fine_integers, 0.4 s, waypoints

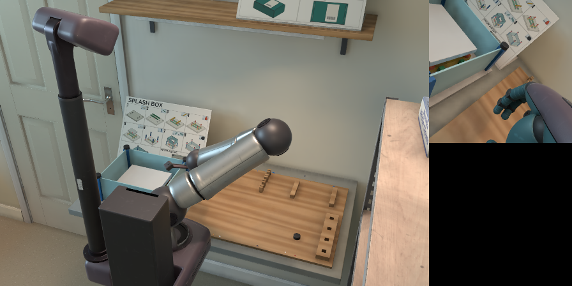R 432 67 153, 0 0 -100, 94 33 0, 38, tips 15 21 124, 24 73 126, 6 73 125, -10 40 66, -21 39 60. Base. Camera -816 -474 1202, 80 30 -53, 35 -94 -1
43171,6706,15328,-18182,-25606,-35,3760,1476,2063,12415,2408,7322,12565,633,7324,12540,-982,4021,6594,-2144,3917,5977,0,0,0

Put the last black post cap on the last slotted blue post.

44444,-9928,12329,-20375,-23954,-32,3759,1487,2039,12416,2405,7329,12563,628,7321,12495,-983,4022,6605,-2155,3898,6000,3,1,0
